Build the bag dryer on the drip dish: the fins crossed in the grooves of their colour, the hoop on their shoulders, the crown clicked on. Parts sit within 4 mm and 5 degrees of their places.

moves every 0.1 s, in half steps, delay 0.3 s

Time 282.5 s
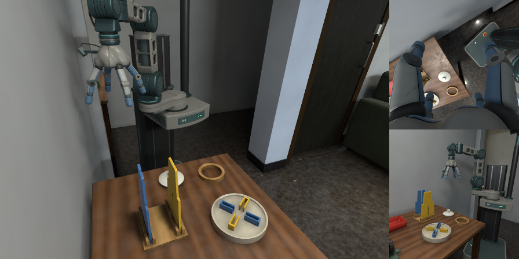C528 R438557428500600500578500563160t500407658i593500658m500593658r407500658e451501499

hold
R500494500
R500480500e500482500
R500464500e500464500
R500452500e500454500
R500448500e500456500
R500452500e500458500
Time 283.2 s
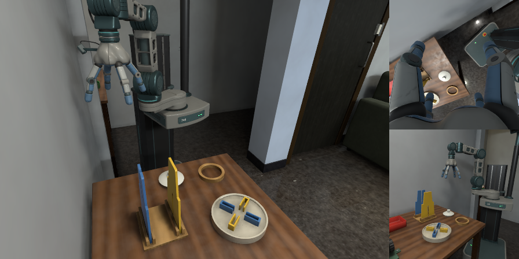C528 R438553428500600500578500562160t500407658i593500658m500593658r407500658e451497499

R500462500e500458500
R500480500e500466500
hold
hold
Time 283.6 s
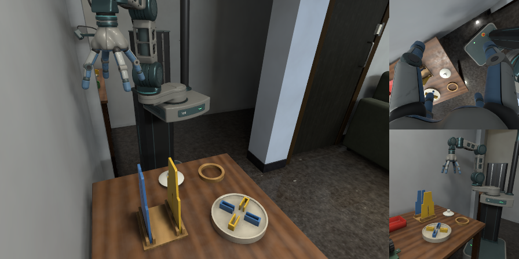C528 R438543428500600500578500562160t500407658i593500658m500593658r407500658e451488499

hold
hold
hold
B502500499
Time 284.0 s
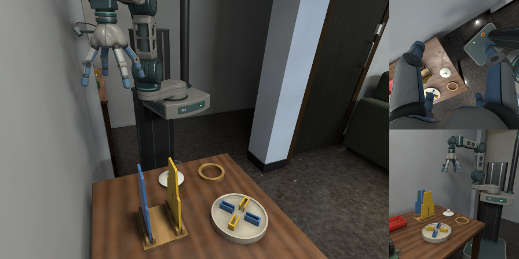C528 R438543428500600500578500562160t500407658i593500658m500593658r407500658e451486499

B511500496
B526500491
B540499486
B550499482
B554499482
